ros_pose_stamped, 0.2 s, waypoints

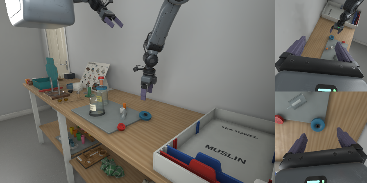R 428 -211 157, 10 19 -98, 93 34 16, 94. L 480 106 563, 28 -68 -67, -96 -27 -12, 94. Camera -228 -781 416, 69 67 -27, 70 -71 0
right_pose: {position: {x: 0.4280, y: -0.2108, z: 0.1572}, orientation: {x: -0.565, y: -0.818, z: -0.109, w: 0.014}}
right_gripper: {position: 0.0940}
left_pose: {position: {x: 0.4802, y: 0.1062, z: 0.5629}, orientation: {x: 0.716, y: -0.570, z: 0.352, w: 0.198}}
left_gripper: {position: 0.0940}

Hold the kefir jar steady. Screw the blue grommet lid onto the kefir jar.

right_pose: {position: {x: 0.4272, y: -0.2144, z: 0.1081}, orientation: {x: -0.522, y: -0.843, z: -0.122, w: 0.048}}
left_pose: {position: {x: 0.4544, y: 0.1082, z: 0.5184}, orientation: {x: 0.714, y: -0.552, z: 0.376, w: 0.208}}
